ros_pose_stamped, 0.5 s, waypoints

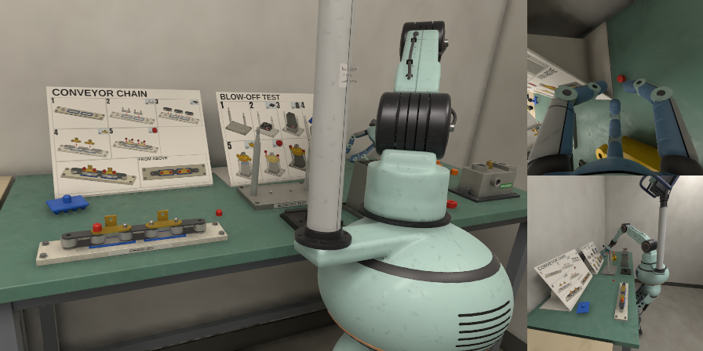R 536 -308 66, 48 54 -69, -46 -52 -72, 27, tips 0 -22 146, 19 11 147, -19 11 147. Base. Camera -544 528 394, 87 -40 -31, -39 -92 7
pose: {position: {x: 0.5362, y: -0.3080, z: 0.0661}, orientation: {x: -0.860, y: 0.326, z: -0.141, w: 0.366}}
gripper: {position: 0.0273}
thumb: {thumb_x: 0.0000, thumb_y: -0.0217, thumb_z: 0.1463}
index: {index_x: 0.0189, index_y: 0.0111, index_z: 0.1466}
middle: {middle_x: -0.0186, middle_y: 0.0106, middle_z: 0.1466}
base: {forward: 0.0000, left: 0.0000, turn_left: 0.000}

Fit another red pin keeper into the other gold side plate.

pose: {position: {x: 0.5570, y: -0.2833, z: 0.0299}, orientation: {x: -0.860, y: 0.325, z: -0.141, w: 0.366}}
index: {index_x: 0.0190, index_y: 0.0111, index_z: 0.1465}
middle: {middle_x: -0.0192, middle_y: 0.0104, middle_z: 0.1466}
base: {forward: -0.0002, left: -0.0002, turn_left: 0.000}
